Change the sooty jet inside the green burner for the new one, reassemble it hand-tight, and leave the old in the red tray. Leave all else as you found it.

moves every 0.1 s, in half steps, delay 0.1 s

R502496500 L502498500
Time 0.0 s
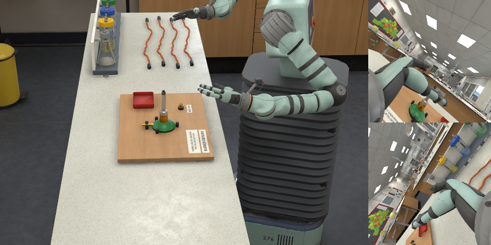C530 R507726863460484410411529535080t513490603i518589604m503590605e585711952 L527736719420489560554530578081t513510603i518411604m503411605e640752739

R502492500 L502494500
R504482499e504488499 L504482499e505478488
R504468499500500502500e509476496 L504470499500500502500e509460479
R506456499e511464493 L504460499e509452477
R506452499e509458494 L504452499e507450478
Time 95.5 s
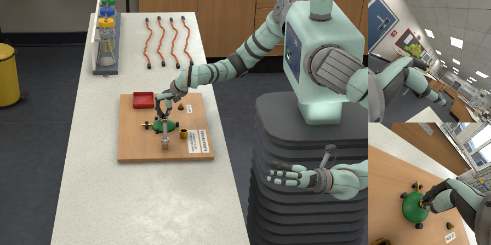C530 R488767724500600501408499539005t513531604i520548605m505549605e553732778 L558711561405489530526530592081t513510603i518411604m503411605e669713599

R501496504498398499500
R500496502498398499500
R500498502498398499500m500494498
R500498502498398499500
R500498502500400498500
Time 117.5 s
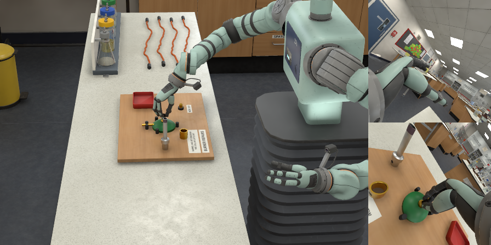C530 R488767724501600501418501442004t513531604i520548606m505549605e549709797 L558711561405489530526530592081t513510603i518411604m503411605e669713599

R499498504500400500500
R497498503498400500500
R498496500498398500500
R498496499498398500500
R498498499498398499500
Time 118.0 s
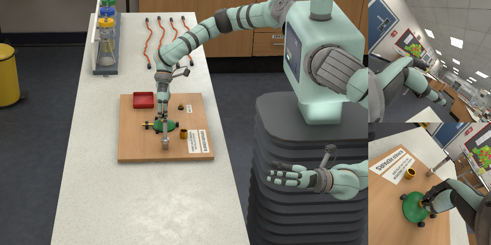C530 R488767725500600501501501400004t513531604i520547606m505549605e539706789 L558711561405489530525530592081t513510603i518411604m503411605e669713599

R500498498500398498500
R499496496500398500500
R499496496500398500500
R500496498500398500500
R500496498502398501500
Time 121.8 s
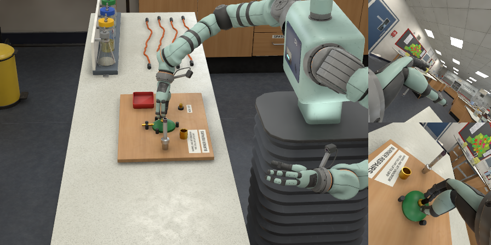C530 R487767725501600502459502409021t513523604i520556606m505556605e543701796 L558711561405489530526530592081t513510603i518411604m503411605e669713599

R501496498499598502500
R500496498499602502500
R500496500500602502500
R500498500502602501500
R498498499502602501500
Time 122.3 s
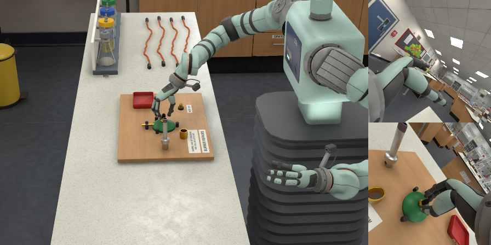C530 R488767725501600499402501479021t513523604i520556606m505556605e549715793 L558711561405489530525530592081t513510603i518411604m503411605e669713599

R500498498502602501500
R502498500502602501500
R500496500502602500500i500498500m500499500
R500496498502590500500t500505501i500494500m500495500e534576345
R501500498504572499500e542560345
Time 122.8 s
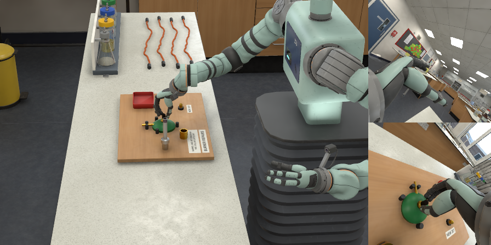C530 R487766724499600498429501570020t513523604i520556606m505556605e550735767 L558711561405489530525530592081t513510603i518411604m503411605e669713599

R506502501503548497500t500505500i500494500m500495500
Rt500506500i500494500m500494500
R502500501t500506500i500494500m500494500
R500500502502500500500t500505500m500500499
Rt500504499i499497499m500498499
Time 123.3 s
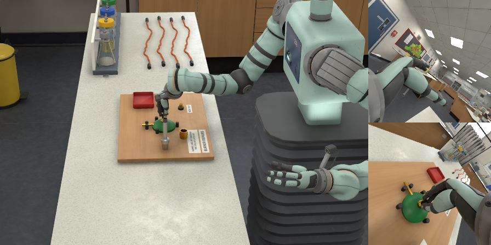C530 R488766724500600499459500591007t513529605i521548606m505549606e556743745 L558711561405489530525530592081t513510603i518411604m503411605e669714599

Rt501508497i498496498m500496498
R500500502500484500500t501512495i498494497m500494497
R500498502500458500500t501508497i499495498m500495498
R500498502500434500500t501509497
R501498504500414500500
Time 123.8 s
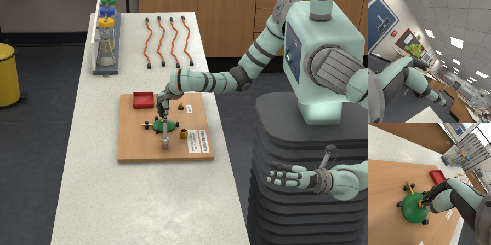C530 R488766724499600500441499581005t513530605i521547606m506549605e554741758 L558711560405489530526530592081t513510603i518411604m503411605e669714599

R503498503500404498500t501510497
R503498503499400496500t501511496i498495498m499495498
R503498503498400499500i498494498
R500498502498400499500
R500498502500400498500
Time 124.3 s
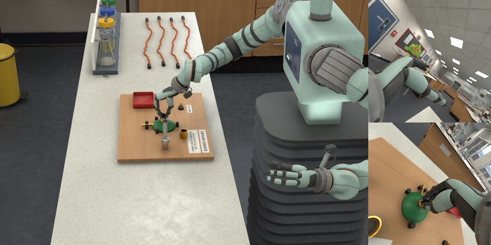C530 R488767724500600501401500512004t513531604i520547606m505549605e551726785 L558711561405489530526530592081t513510603i518411604m503411605e669713599

R500498502498400499500
R500500502498398499500
R501500504498400499500
R499498504500402500500
R497498503500402500500t501509497m500493497
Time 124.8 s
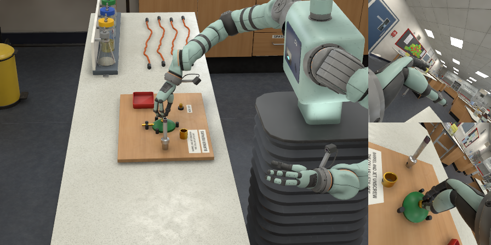C530 R488767725501600501441501419004t513531604i520547606m505549606e546705797 L558711561405489530525530592081t513510603i518411604m503411605e669714599

R496498501498400500500
R498496499498400499500
R498498499498400499500
R500498498498400500500
R500496498500400500500
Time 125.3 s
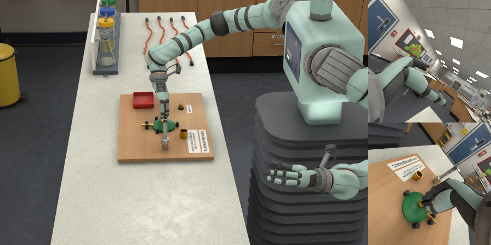C530 R488767725500600500531500405004t513531604i520547606m505549605e535706783 L558711561405489530525530592081t513510603i518411604m503411605e669714599

R499496496502400500500
R499496496500400500500
R501496498500400500500
R501496498502410500500
R500496498502428500500
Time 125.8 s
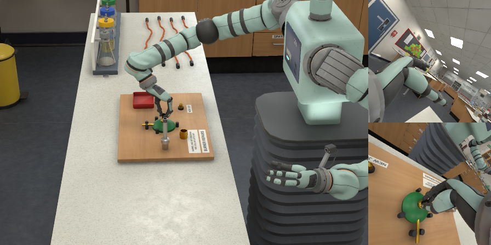C530 R487767725500600499592500461004t513531604i520547606m505548605e525704765 L558711561405489530525530592081t513510603i518411604m503411605e669714599

R502496500500452500500
R502496500
R500496500500494502500
Rt500507498i499496498m500496498
R502496500500500500500
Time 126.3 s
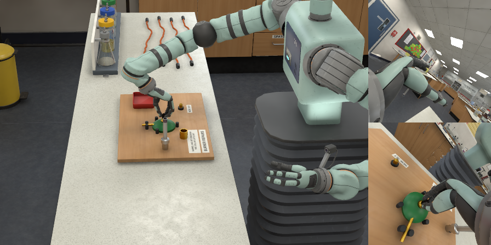C530 R487766725500600500600500497004t513531604i520547606m505548605e523703757 L558711561405489530525530592081t513510603i518411604m503411605e669714599

hold
R502494501
R502490501
R500488502
R500488502
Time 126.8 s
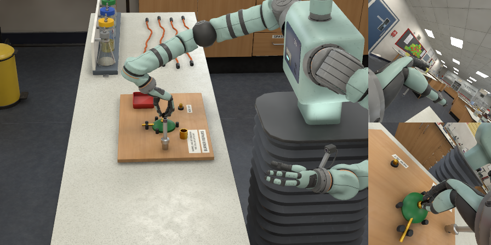C530 R487765724500600500600500497005t512530604i520547605m505549605e523703757 L558711561405489530526530592081t513510603i518411604m503411605e669714599

R502490501
hold
hold
Rt500508498
hold
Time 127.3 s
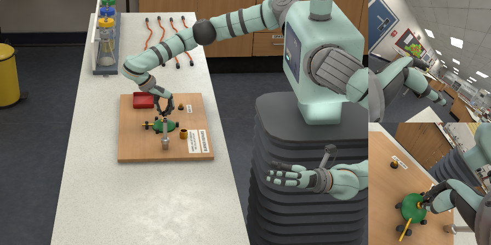C530 R487764724500600500600500497005t512530604i520547605m505549605e523702758 L558711561405489530526530592081t513510603i518411604m503411605e669714599

Rt501509497
hold
Ri499495499m500495498
hold
Rt501509497
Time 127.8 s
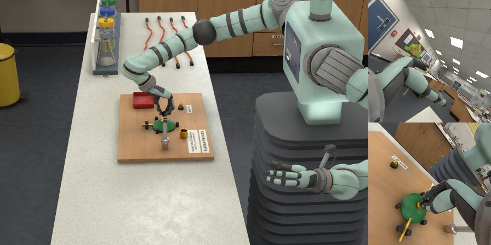C530 R487764724500600500600500497004t512531604i521547606m505549605e523702758 L558711561405489530526530592081t513510603i518411604m503411605e669714599

R500492502i498495498
R500488502500502500500
R499484511496512501500
R494480524492524502500
R487482540488538503500
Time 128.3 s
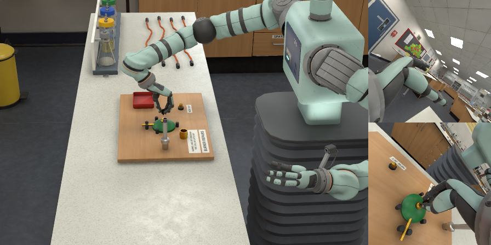C530 R486761727499600498599500487004t512531604i520547606m505549605e523701762 L558711561405489530526530592081t513510603i518411604m503411605e669714599

R482488552484554504500
R480494561481562507500
R478496563482566509500e541504581
R480496563483566513500
R480494561485566514500t501510497i499494498m500494498
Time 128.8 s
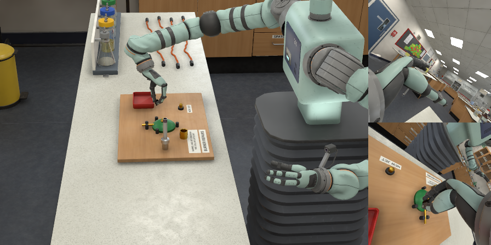C530 R480760742487598485575500434004t512531604i520547606m505549605e533702783 L558711561405489530526530592081t513510603i518411604m503411605e669713599

R480494561485566516500
R479496559488566519500m500494497
R479496559490566519500
R479496557493566520500
R480498552497564519500
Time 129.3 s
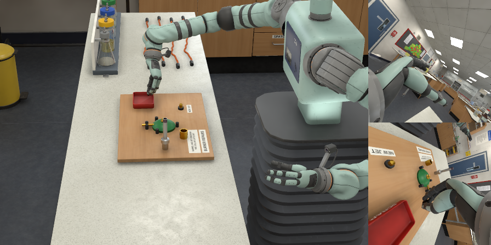C530 R473759759462592492521500402004t512530604i521546605m505549605e551704801 L558711561405489530526530592081t513510603i518411604m503411605e669713599

R481498550498560519500
R485496539500548516500e538488530
R491498523500532510500e521488518
R495498512499518506500e510494508
hold
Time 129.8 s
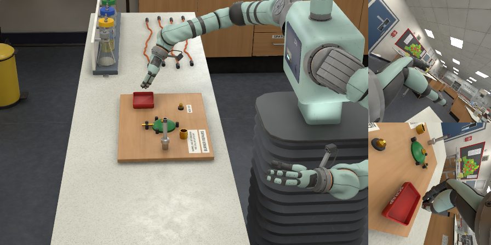C530 R469759769451587509482500402004t512530604i521546605m505549605e559702807 L558711561405489530525530592081t513510603i518411604m503411605e669713599

R500498500
hold
hold
Rt502511497
hold
R501498498
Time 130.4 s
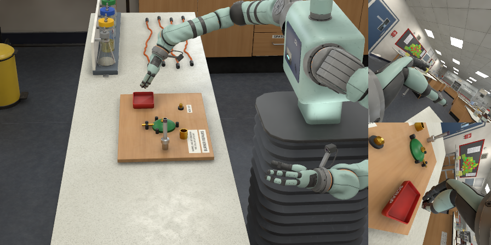C530 R469759769451587509481500402004t512531605i521546605m505549605e560702807 L558711561405489530525530592081t513510603i518411604m503411605e669713599

hold
hold
hold
R500504500
R498512500
R498526500
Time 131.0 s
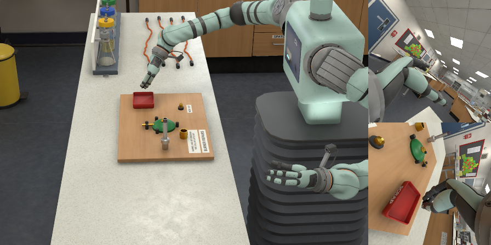C530 R469760769451587509481500402004t512531605i521546606m505549605e559703807 L558711561405489530525530592081t513510603i518411604m503411605e669713599

R498536499
R498540500
R498540500
R500532500
R500520500
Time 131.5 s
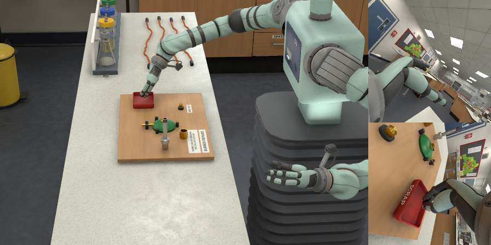C530 R468771769451587509481500402004t512531605i521546606m505549605e559711803 L558711561405489530526530592081t513510603i518411604m503411605e669713599

R500510500
R502504500t502508497i499496498m500495498
Rt501503499i499499499m500498499
R500498500t500499500i500501500m500501500
R500498500t500499500i500501500m500502500
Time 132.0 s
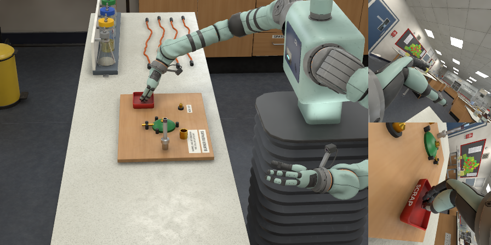C530 R468774769451587509481500402005t513530605i521547605m505549605e558712802 L558711561405489530525530592081t513510603i518411604m503411605e669713599

Rt500498500i500502500m500502500
Rt500498500i500502500m500502500
Rt500495500i500507500m500506500
Rt500494500i500508500m500507500
Rm500504500
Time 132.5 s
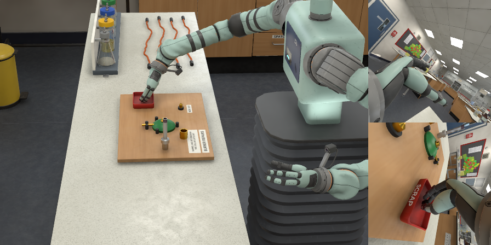C530 R468774769451587509481500402014t512526605i521552605m505554606e558712802 L558711561405489530525530592081t513510603i518411604m503411605e669713599

Ri499503500
hold
hold
hold
hold
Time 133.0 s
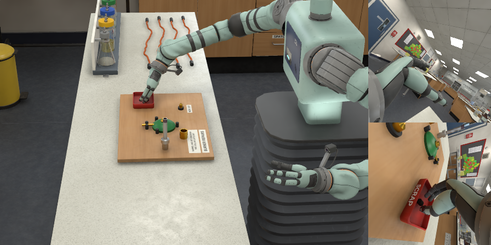C530 R468774769451587509481500402022t512522605i520556605m505557606e558712802 L558711561405489530525530592081t513510603i518411604m503411605e669713599

hold
R500486500
R502474500
R508462498501496496500
R519454495500488492500t500499500i500501500m500501500
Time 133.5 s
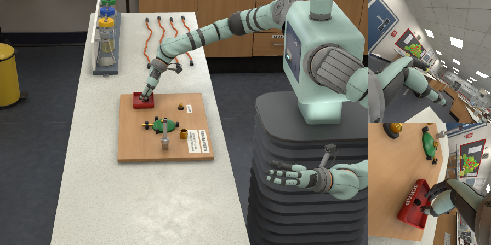C530 R468771769451587509481500402022t512522605i520556605m505557606e559710803 L558711561405489530526530592081t513510603i518411604m503411605e669713599

R540460488498472482500
R561474481499456471500
R576486475502444465500
R585492471504438460500
R587496470511436460500e464478486
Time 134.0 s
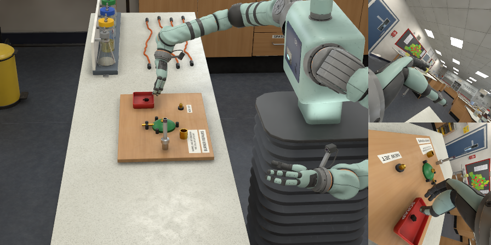C530 R484763763472596496519501402023t512522605i520557605m505558606e556702805 L558711561405489530525530592081t513510603i518411604m503411605e669713599

R582498472514440464500
R563506478514454472500
R544514485510468481500
R523516492505484488500
R508514498
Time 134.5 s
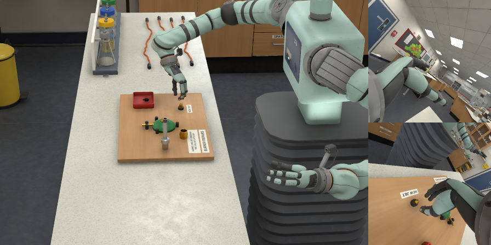C530 R502766758499600500558501419023t512522605i520557605m505558606e549701801 L558711561405489530525530592081t513510603i518411604m503411605e669713599

R502506500
hold
hold
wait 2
R500502500
R500506502t501502500i500499500m500499500
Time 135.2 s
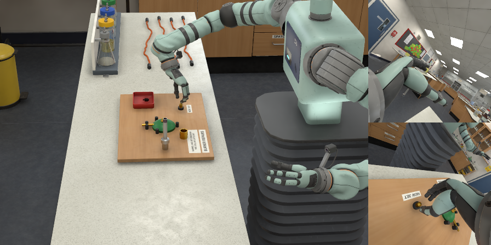C530 R502768758500600500559500419023t512522605i520557605m505558606e549702801 L558711561405489530525530592081t513510603i518411604m503411605e669713599

R503512503t501501500
R503518503
R500520502m500499500
R500518500
R502512500
